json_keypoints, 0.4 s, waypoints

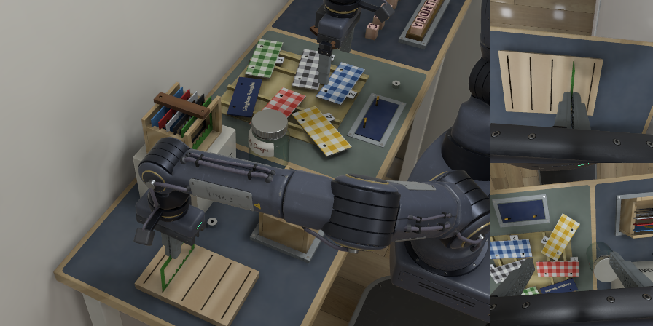R 377 5 254, 0 0 -100, 0 100 0, 110. L 492 465 100, 5 0 -100, 100 1 5, 2. Base. Camera 54 1018 1027, 33 -62 -71, -89 -46 0
{"right": {"points": [377.3, 4.7, 373.8, 377.0, -60.5, 253.9, 377.0, 69.5, 253.7]}, "left": {"points": [486.2, 464.5, 219.8, 502.4, 464.8, 100.4, 480.8, 464.6, 99.4]}, "base": [0.0, 0.0, 0.000]}

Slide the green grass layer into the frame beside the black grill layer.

{"right": {"points": [377.1, 4.6, 373.8, 377.0, -60.6, 253.8, 377.0, 69.4, 253.7]}, "left": {"points": [481.2, 459.1, 309.0, 495.3, 457.8, 189.4, 475.3, 457.7, 188.7]}, "base": [-0.2, 0.1, 0.000]}
